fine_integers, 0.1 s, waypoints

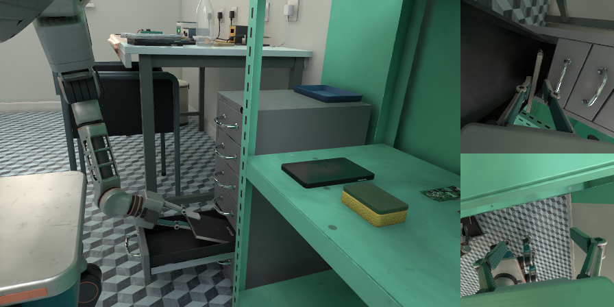R 502 -366 848, 0 0 -100, 0 -100 0, 144. L 515 431 224, 91 -4 -41, 41 0 91, 28. Camera 289 -479 814, 34 87 -35, 94 -34 4
50176,-36632,84799,-31414,7,1,14387,51528,43064,22394,15276,14840,9462,2842

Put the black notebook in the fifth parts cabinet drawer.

50167,-36633,84806,-31414,5,0,14393,51347,43125,21994,15549,15123,9198,3410
